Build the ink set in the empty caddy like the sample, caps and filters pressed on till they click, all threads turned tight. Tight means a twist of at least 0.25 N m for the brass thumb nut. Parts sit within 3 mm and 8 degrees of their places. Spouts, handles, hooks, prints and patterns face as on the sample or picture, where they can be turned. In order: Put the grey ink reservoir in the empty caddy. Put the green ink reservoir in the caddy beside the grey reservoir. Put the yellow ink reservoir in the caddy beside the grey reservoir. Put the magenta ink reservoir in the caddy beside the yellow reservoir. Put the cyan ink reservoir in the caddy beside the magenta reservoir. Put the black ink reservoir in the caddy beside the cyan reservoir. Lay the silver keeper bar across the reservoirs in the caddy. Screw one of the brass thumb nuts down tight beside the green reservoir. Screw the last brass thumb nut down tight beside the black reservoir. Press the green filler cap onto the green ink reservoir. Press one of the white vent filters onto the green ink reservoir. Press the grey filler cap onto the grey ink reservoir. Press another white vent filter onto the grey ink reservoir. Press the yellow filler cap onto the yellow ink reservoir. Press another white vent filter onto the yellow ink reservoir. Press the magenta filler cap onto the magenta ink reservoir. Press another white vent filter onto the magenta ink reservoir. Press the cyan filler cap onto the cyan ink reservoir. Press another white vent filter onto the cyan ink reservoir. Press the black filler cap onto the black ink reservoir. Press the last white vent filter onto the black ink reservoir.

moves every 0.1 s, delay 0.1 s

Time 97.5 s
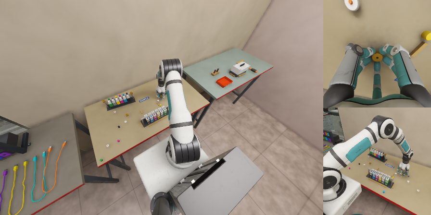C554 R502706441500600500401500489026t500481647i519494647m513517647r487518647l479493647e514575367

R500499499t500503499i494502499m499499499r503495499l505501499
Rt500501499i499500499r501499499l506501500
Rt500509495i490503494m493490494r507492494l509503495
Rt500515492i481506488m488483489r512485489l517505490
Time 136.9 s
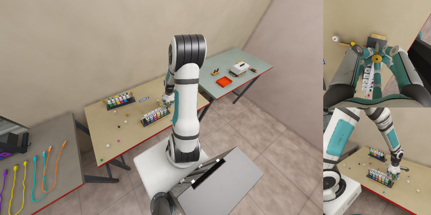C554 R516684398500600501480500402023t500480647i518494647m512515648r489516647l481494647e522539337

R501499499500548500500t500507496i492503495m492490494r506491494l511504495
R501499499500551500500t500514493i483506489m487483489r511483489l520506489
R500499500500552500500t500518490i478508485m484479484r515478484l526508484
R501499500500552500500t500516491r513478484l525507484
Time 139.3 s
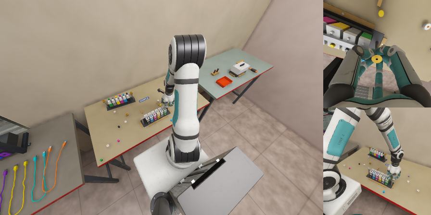C554 R516684397500600500600500494018t500483646i514490645m513510646r496517646l482499646e522539338

Rt501515491m477488485r499471485l528493484
hold
Rt501515491i485521486m477487484l528494483
hold
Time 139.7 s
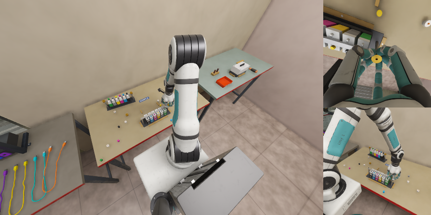C554 R516684398500600499600500495018t500483646i514491645m512511646r494516646l482497646e522540338

Rt501515491i485522486r500471484l529493483
R500499499500508500500
R500499499500519500500t501515491m477488484l529492482
R500499499500526500500
R500499499500528500500
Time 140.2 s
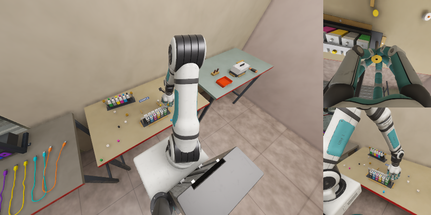C554 R516684398500600499598500478018t500483646i514491645m512511646r494516646l482497646e522540338

R500499499501521500500
R500499499501511500500t501515491m476489484l530491482
hold
hold
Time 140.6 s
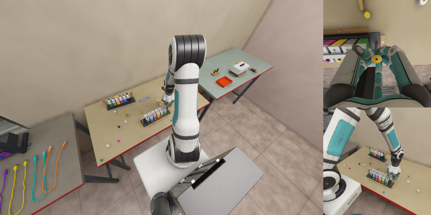C554 R516684398500600500590500457018t500483646i514491645m511511646r494516646l482497646e522539338

Rt501511494i486512490m482492490r504480489l522494489
R499499499500502500500t500503499i497505498m495498498r500494498l507498498
Rt500499500i501500500m500501500r499500500l499500500
Rr499500500
Rt500499500i501501500m499501500r498499500
Rt500499500i501501500r498499500l500498500
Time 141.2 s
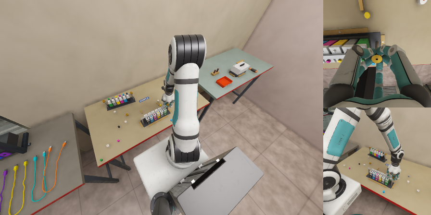C554 R516684398500600500590500456022t500481646i515489646m514512647r495519646l480498647e522539338

Rt500497500i504500500m501503499r496501500l497497500
Rt500493500i509500500m503509499r491505500l494494500
Rt500490500i513500500m506514499r488508499l489492499
Rt500488501i514499501m506513501r488508500l489494500
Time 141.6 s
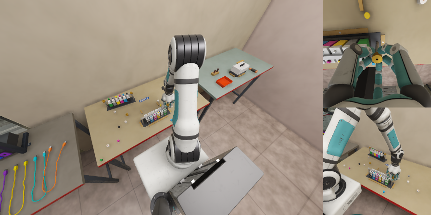C554 R516684398500600500590500456035t500474646i523490646m516519646r487523646l475493646e522539338

Rt500492500r492505500l493497500
Ri505500501r496502501
hold
hold
hold
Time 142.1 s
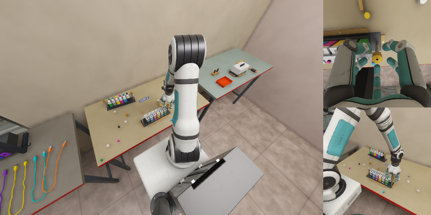C554 R516684398500600500590500456052t500466646i532490647m520528647r480528647l468490646e522539338

hold
R501499499
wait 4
R501497499
R500494499
R499487499500498500500
R495481499500494500500
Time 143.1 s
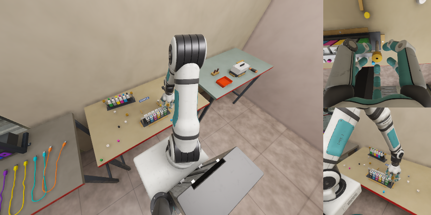C554 R516683397500600500590500456052t500466646i532490647m520528647r480528647l468490646e522539337

R484483497500480500500
R473490496500466500500
R467496495500460500500
R466500495500459501500
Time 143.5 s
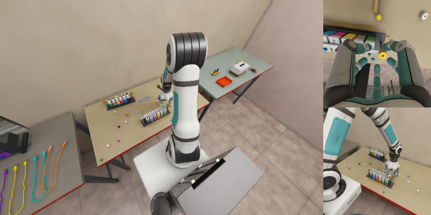C554 R509677397500600500599500483052t500466646i532490647m520528647r480528647l468490646e520536333

R466503495500458501500
R467504495500458501500
R466505495500458500500
R466506495500459500500
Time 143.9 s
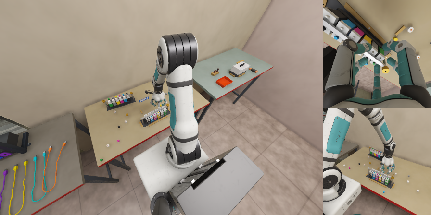C554 R495678395500600500590500544052t500466646i532490647m520528647r480528647l468490646e514537332

R465507495500459501500
R465507495500459501500
R465507495500459501500
R465507494500459501500
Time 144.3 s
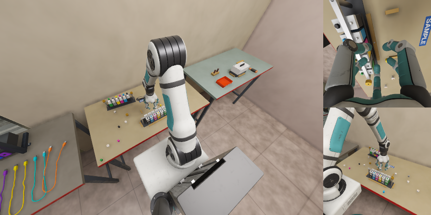C554 R477682392500600500540500592052t500466646i532490647m520528647r480528647l468490646e504541334

R464508494500459501500
R464509495500459500500
R463509495500459500500
R463509495500459501500
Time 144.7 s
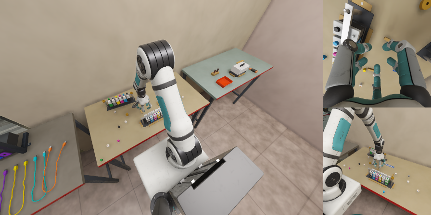C554 R461686390501600500480501598052t500466646i532490647m520528647r480528647l468490646e495545336

R462510495500460501500
R461511494500461501500
R460512494500461501500
R459512494500462501500
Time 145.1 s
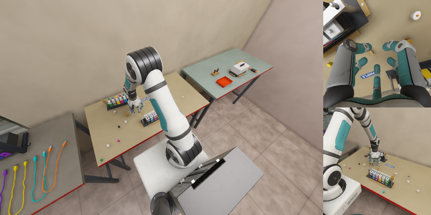C554 R444691387500600500428500569052t500466646i532490647m520528647r480528647l468490646e486552337

R460512494500466500500
R463511495500473500500
R472509496500483501500
R483506497500491501500
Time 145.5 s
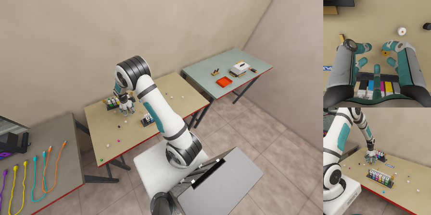C554 R429696385501600500406501533052t500466646i532490647m520528647r480528647l468490646e478558337

R492502499500496501500
R496500500
R499500499
hold
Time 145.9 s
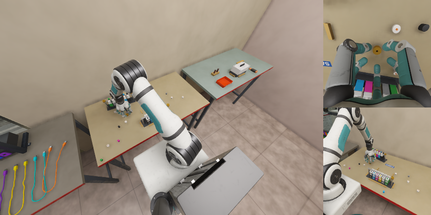C554 R423698385500600499403500524052t500466646i532490647m520528647r480528647l468490646e475561337

hold
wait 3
R502498501
hold
hold
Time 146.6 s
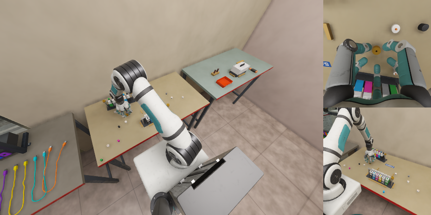C554 R423698385500600499403500525052t500466646i532490647m520528647r480528647l468490646e475561337

Ri499500500r501499500
R502501500t500503500i496501500m498497500r503496500l503501500
R502504500t500504500i495502500m497496500r503495500l504501500
R502509500i495502500m497496500r503495500
R501512500501500500500t500504501i495502500m497496500r504495500l504501501
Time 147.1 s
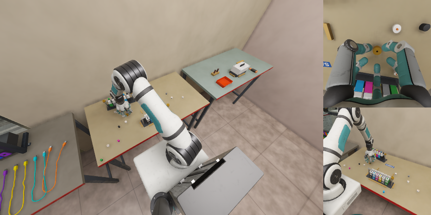C554 R423699385500600499403500525045t500469646i529491647m518525647r482524647l471490646e474562338

R501514499t500504501i495502500m497496500r504495500l504502501
R501514499t500505500i495502500m497496500r504495500l505502500
R501510500t500506500i494502500m497496500r504495500l506502500
R502505500t500506500i494501500m497496500r504495500l506502500
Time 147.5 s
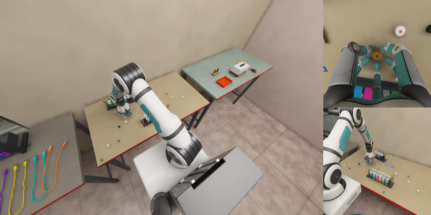C554 R423705385500600500403500525034t500474647i523493647m515521647r486519647l475492647e473566339

R502501500t500505500i494501500m497496500r504495500l506502500
Rt500506499i494502499m497495499r504495499l506502499
Rt500506499i499501499m496495499r501499499l506502499
Rt500501500m497496500l501500500
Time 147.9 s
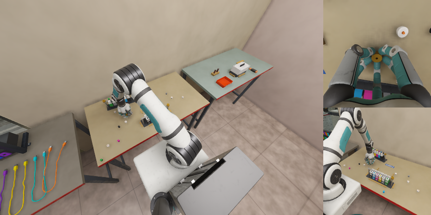C554 R424706385500600500403500525023t500480647i518493648m512517647r489515648l481494647e472566339

Rt500501499i497501499m499500500r502497498l502500499
Rt500507496i488504494m495493495r508489494l510503494
R501499499t500514493i480506489m490486490r513482489l519506489
R501497499t500518490i475508484m486481485r516478484l524508484
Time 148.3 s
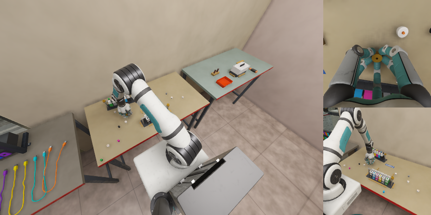C554 R424706385500600500403500525021t500481647i518494647m511515647r489515647l482494647e472566339

R501494499
R502488499500498500500l523506485
R504481499500495500500m486483486l523505486
R510473495500484500500
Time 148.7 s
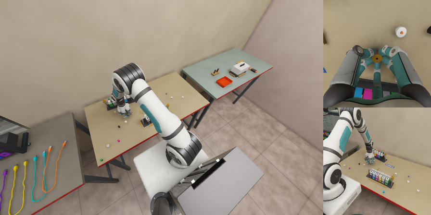C554 R424703384500600500403500522018t500482646i517495647m511513646r490514647l483496646e474563338

R517469492500471500500
R521471489500464500500
R523475488499462500500
R523478488499461500500
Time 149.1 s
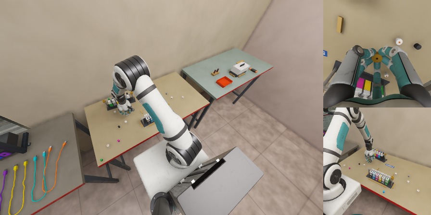C554 R429692382500600501401500487018t500482646i517495647m511513646r490514647l483495646e479554334

R523479489500460500500
R524480488500459500500
R525481487500459500500
R525483487500460500500i475506484r515480484l523504486
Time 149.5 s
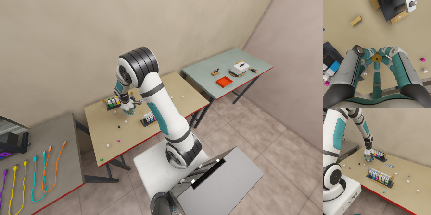C554 R440683376500600500431500428018t500482646i517495647m511513646r490514647l483495646e490543327

R525485487500460499500
R526486487500460499500
R527487486500460500500
R528489485499462500500
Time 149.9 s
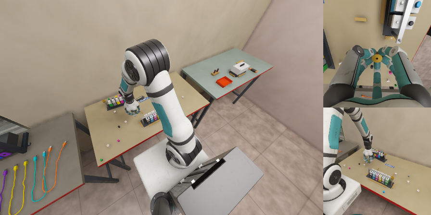C554 R451677371500600500484500401018t500482646i517494647m510513645r490513647l483495646e498536321

R528492486499465500500
R523497488500474500500
R518501491500483500500
R511502494500492499500
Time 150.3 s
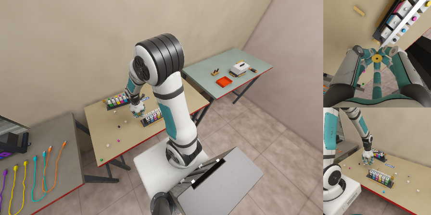C554 R461674365500600500528500404018t500482646i517494647m510513645r490513647l483495646e503532317

R506501497
hold
R502500500500500500500m485484487l523503486
hold
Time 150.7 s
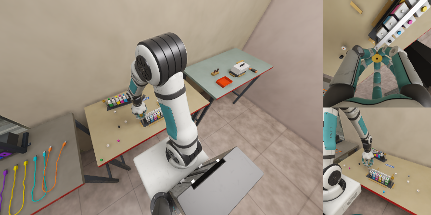C554 R463675364500600500532500405018t500482646i517494647m510513645r490513647l483495646e504532316

hold
hold
R501501499
R501505500
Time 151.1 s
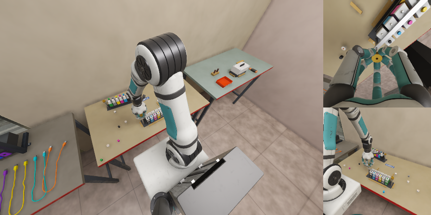C554 R463675364501600500533500405018t500482646i517494647m510513646r490513647l483495646e503532317

R501508500
R501510500500500501500
R501511500
R502510500
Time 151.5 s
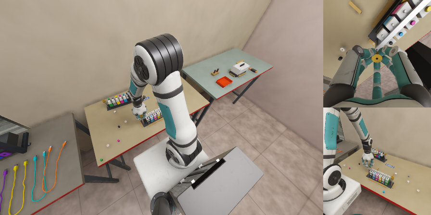C554 R463680364500600500533500405018t500482646i517494647m510513646r490513647l483495646e501534320

R501508500
R501506499
R501503499
Rt500518490i475505485r516481485
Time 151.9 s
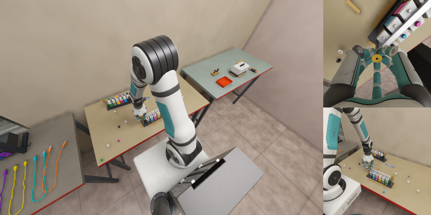C554 R463683364500600500533500405018t500482646i517494647m510513646r490513647l483495646e499535322

hold
hold
R501499500500515500500
R501499500500532500500
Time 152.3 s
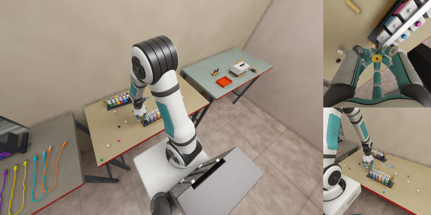C554 R463683364500600500525500403018t500482646i517494647m510513646r490514647l483495646e499535322

R501499500500543500500
R501499500500549500500
R501499500500552500500
R502499500500552500500
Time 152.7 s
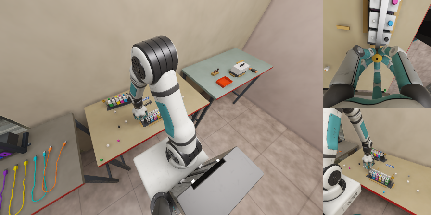C554 R463683364500600500465500406018t500482646i517494647m510513646r490514647l483495646e499535322

R502499500500552500500
R502499500500553500500
R502499500500553500500
R502499500500553500500
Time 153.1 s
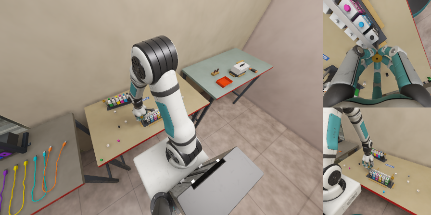C554 R463683364500600500409500458018t500482646i517494647m510513646r490514647l483495646e499535322

R502499500500552500500
R502499500500552500500t500518489i475507484m486483486l523502486
R502499500500553500500
R502499500500553500500
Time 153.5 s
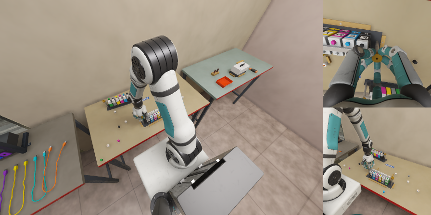C554 R463683365500600500406500534018t500482646i517494647m511513646r490514647l483495646e499535322

R502499500500552500500
R502499500500552500500
R502499499500553500500
R502499499500553500500
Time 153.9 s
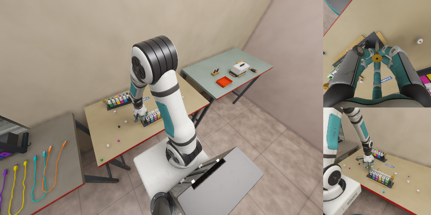C554 R463683365500600500457500591018t500482646i517494647m511513646r491514647l483495646e499536322

R502499499500553500500
R502499499500552500500
R502499499500552500500
R502499499500553500500
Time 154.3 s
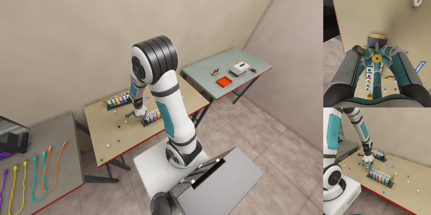C554 R463683364500600500534500594018t500482646i517494647m511513646r491514647l483495646e499536322

R502499499500553500500
R501499499500552500500
R501499499500552500500m485484486r515480485l523501486
R501499499500553500500
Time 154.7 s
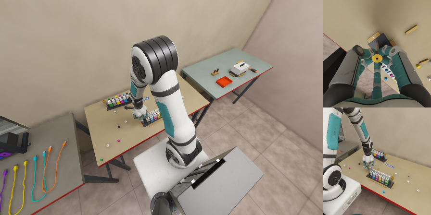C554 R463683364500600499590500543018t500482646i517494647m511513646r491514647l483495646e499535322

R501499499500553500500
R501499500500552500500
R501499500500548500500
R501499500500543500500
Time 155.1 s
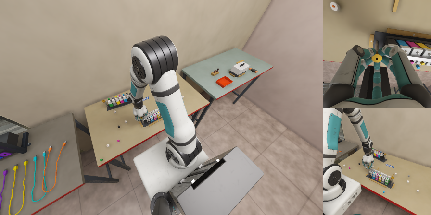C554 R463683364500600499591500459018t500482646i517494647m510513646r490513647l483494646e499535322

R501499500500529500500
R501499500500513500500
hold
hold
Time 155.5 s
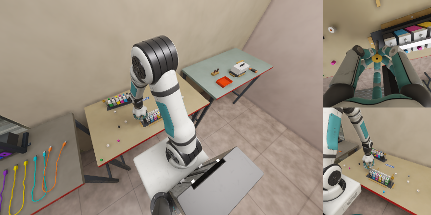C554 R463683364500600499577500436018t500482646i517494647m510513646r490514647l483495646e499535322

R501499500501499500500t500513493i482504490m489488491r511486490l517502491
Rt500504498i494501498m497496498r503496498l505500498
R501499500500499500500t500499500i501500500m501500500r500501500l499500500
hold
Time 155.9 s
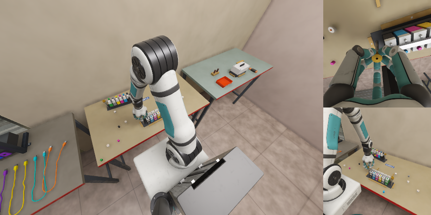C554 R463683364500600500578500437021t500481647i518494647m511514646r489515648l482494647e499535322

R501500500500498500500t500499499m500500499r500500499
R501500500500496500500i500499499m500500499r500500499l500499499
R501500500500485500500t500497499i503499499m502502499r499502499l497498499
R502499500500471501500t500496501i505498500m503504500r497505500l495498500
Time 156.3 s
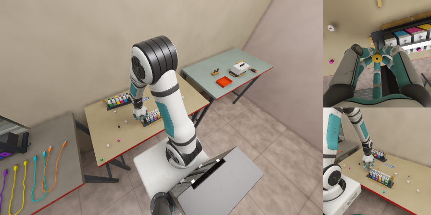C554 R463683365500600500581500442023t500480646i519494647m511515646r488516647l481494646e499536322

R502499500500459501500t500497501i504499500m503505501r497505500
R502499499500452500500i502499500m502503501l498499501
R501499499500449500500t500499500m500501501r500501500
R501499500500449500500
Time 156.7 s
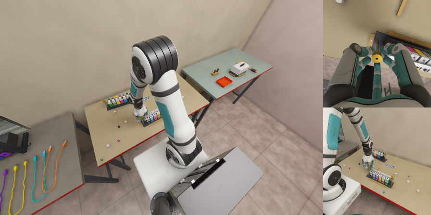C554 R463683364500600500600500501032t500477647i523492646m514519646r485520647l477492647e499536322

R502499500500449500500
R502499499500448501500r500499500
R501499499500448501500
R501499500500449500500
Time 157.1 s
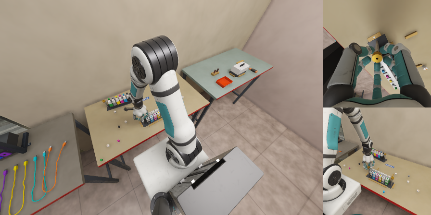C554 R463683364500600500564501577032t500476647i523492646m514519647r486520647l477492647e499535322

R501500500500449500500
R501500500500448500500
R502499500500448500500
R502499499500448501500
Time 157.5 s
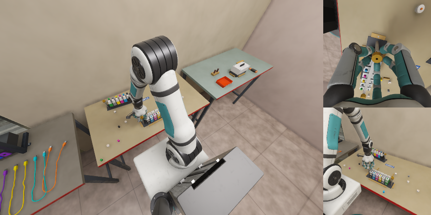C554 R463684365500600500502500600032t500476647i523492646m514519647r486519647l477492647e499536322

R502499499500447501500
R501499500500447500500
R501499500500446500500
R501499500500446500500
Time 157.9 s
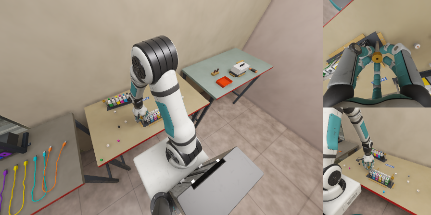C554 R463683365500600499431500572032t500476647i523492646m514519647r486519647l477492647e499536322

R502499499500446500500
R501499499500446500500
R501499500500446500500
R501499500500446501500
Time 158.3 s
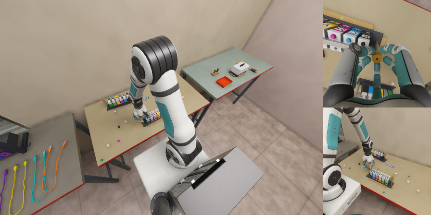C554 R463683365500600499401500489032t500476647i523492646m514519647r486519647l477492647e499536322

R502500499500446501500
R502499499500447500500
R501499500501446500500
R501499500500446501500
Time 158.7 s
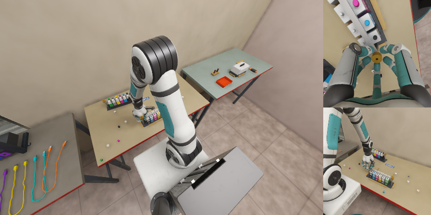C554 R463683365500600500439500421032t500476647i523492646m514519647r486519647l477492647e499536322

R502499500500447500500
R502499500500448500500
R501499499500449500500
R501499499500454501500
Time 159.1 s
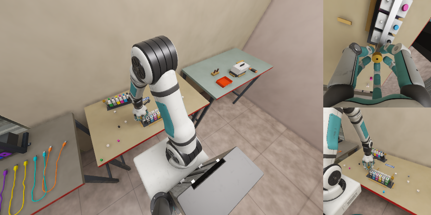C554 R463683364500600500503500400032t500476647i523492646m514519647r486519647l477492647e499536322

R501499500500461501500
R502499500500477500500
R502500500500492500500
hold
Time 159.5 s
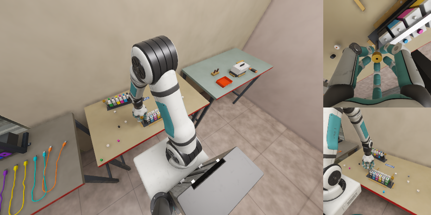C554 R463683365500600500547500412032t500476647i523492646m514519647r486519647l477492647e499536322

hold
R501498499t500502500i499501500m499498500r502498500l502501500
R501498500501501500500t500505500i496502500m497495500r504496500l505502500
Rt500505500r504495500l505502500
R501499500500504500500t500505500i496501500m497495500r503495500l506502500
